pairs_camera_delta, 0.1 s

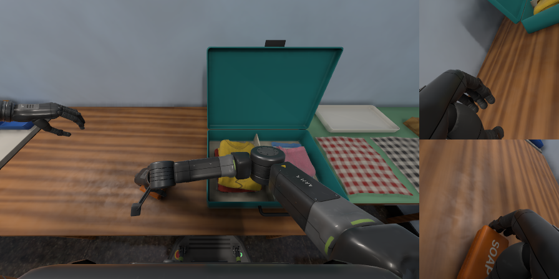R -232 196 562, 0 62 78, -91 -33 25, 96, tips 15 -12 123, 21 103 125, 4 106 125, -12 107 122, -28 103 103. L -503 -37 517, 17 51 85, -79 58 -20, 36, tips 15 -21 124, 21 -72 125, 4 -72 125, -13 -73 122, -28 -74 110. Base. Head 0 48. Camera 587, 0 -62 -78

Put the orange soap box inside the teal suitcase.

R: position x=+0 y=+0 z=+0 grip=-10 thumb thumb_x=+0 thumb_y=+13 thumb_z=+3 index index_x=+0 index_y=-5 index_z=+2 middle middle_x=+0 middle_y=-4 middle_z=+0 ring ring_x=+0 ring_y=-7 ring_z=+0 little little_x=+0 little_y=-3 little_z=+2 | L: position x=+0 y=+0 z=+0 grip=+1 thumb thumb_x=+0 thumb_y=+0 thumb_z=+0 index index_x=+0 index_y=+0 index_z=+0 middle middle_x=+0 middle_y=+1 middle_z=+0 ring ring_x=+0 ring_y=+0 ring_z=+0 little little_x=+0 little_y=+0 little_z=+0 | base forward=+0 left=+0 turn_left=+0.0
